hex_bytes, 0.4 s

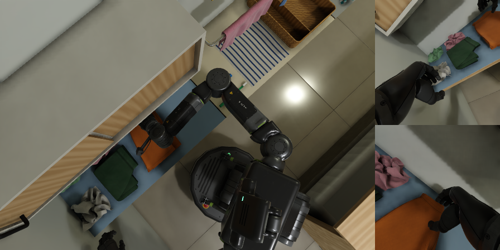R -206 1096 156, -14 98 14, -70 -19 68, 58, tips 15 10 124, 21 83 125, 4 84 125, -13 83 122, -28 86 109. L -278 1026 -330, -10 99 10, 69 14 -71, 30, tips 15 -25 124, 21 -69 125, 4 -69 125, -12 -70 122, -27 -72 109. Base. Camera 1179, 0 99 12, 100 0 0

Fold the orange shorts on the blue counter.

7BEAB89729437F687164A800800800800800800800800800800800800800800800800800800800800800B18800800800800800800800800800800800800800800800800800800
